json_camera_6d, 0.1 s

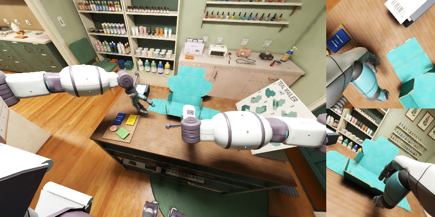R 143 57 690, 9 35 93, 25 -91 32, 53, tips 22 20 153, 30 95 155, 6 93 154. L -97 -5 755, 79 54 29, 55 -43 -71, 79, tips 22 -14 154, 30 -126 154, 6 -101 155. Base. Head 14 49. Camera 660, 0 -66 -75
{"right": {"position": [0.143, 0.057, 0.690], "rotation": [-0.963, -0.204, 0.173, 0.252, -0.912, 0.323], "gripper": 0.053, "thumb": [0.022, 0.020, 0.153], "index": [0.030, 0.095, 0.155], "middle": [0.006, 0.093, 0.154]}, "left": {"position": [-0.097, -0.005, 0.755], "rotation": [0.256, -0.724, 0.641, 0.554, -0.434, -0.711], "gripper": 0.079, "thumb": [0.022, -0.014, 0.154], "index": [0.030, -0.126, 0.154], "middle": [0.006, -0.101, 0.155]}, "base": [0.000, 0.000, 0.000], "head": [0.251, 0.848]}

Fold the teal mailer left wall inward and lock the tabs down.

{"right": {"position": [0.144, 0.058, 0.698], "rotation": [-0.964, -0.204, 0.173, 0.251, -0.913, 0.322], "gripper": 0.045, "thumb": [0.022, 0.024, 0.153], "index": [0.030, 0.089, 0.155], "middle": [0.006, 0.088, 0.154]}, "left": {"position": [-0.097, -0.005, 0.755], "rotation": [0.257, -0.724, 0.640, 0.554, -0.432, -0.712], "gripper": 0.078, "thumb": [0.022, -0.014, 0.153], "index": [0.030, -0.122, 0.154], "middle": [0.006, -0.101, 0.155]}, "base": [0.000, 0.000, 0.000], "head": [0.249, 0.846]}
